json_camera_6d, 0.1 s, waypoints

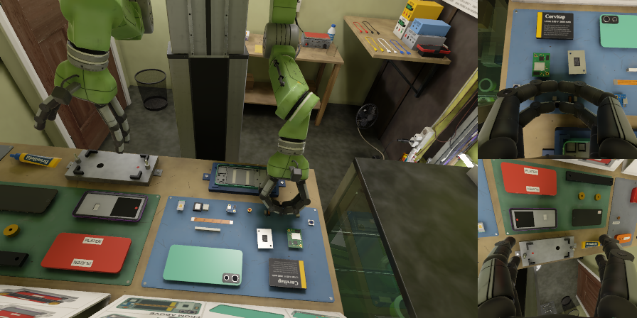R -312 -56 517, -38 72 58, -92 -30 -23, 126, tips 18 -74 147, 18 74 147, -18 74 147, -18 -74 147. L 103 127 615, -9 96 28, -100 -9 -1, 0, tips 18 7 130, 18 -6 130, -18 -10 131, -18 10 131. Base. Camera 550, 7 -70 -71
{"right": {"position": [-0.312, -0.056, 0.517], "rotation": [-0.008, 0.625, -0.780, -0.925, -0.302, -0.232], "gripper": 0.126, "thumb": [0.018, -0.074, 0.147], "index": [0.018, 0.074, 0.147], "middle": [-0.018, 0.074, 0.147], "ring": [-0.018, -0.074, 0.147]}, "left": {"position": [0.103, 0.127, 0.615], "rotation": [-0.015, 0.281, -0.960, -0.996, -0.087, -0.010], "gripper": 0.000, "thumb": [0.018, 0.007, 0.130], "index": [0.018, -0.006, 0.130], "middle": [-0.018, -0.010, 0.131], "ring": [-0.018, 0.010, 0.131]}, "base": [0.000, 0.000, 0.000]}

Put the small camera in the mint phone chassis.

{"right": {"position": [-0.312, -0.056, 0.517], "rotation": [-0.008, 0.624, -0.781, -0.925, -0.301, -0.231], "gripper": 0.126, "thumb": [0.018, -0.074, 0.147], "index": [0.018, 0.074, 0.147], "middle": [-0.018, 0.074, 0.147], "ring": [-0.018, -0.074, 0.147]}, "left": {"position": [0.102, 0.124, 0.615], "rotation": [-0.015, 0.279, -0.960, -0.996, -0.085, -0.009], "gripper": 0.000, "thumb": [0.018, 0.006, 0.129], "index": [0.018, -0.006, 0.129], "middle": [-0.018, -0.007, 0.129], "ring": [-0.018, 0.007, 0.129]}, "base": [0.000, 0.000, 0.000]}
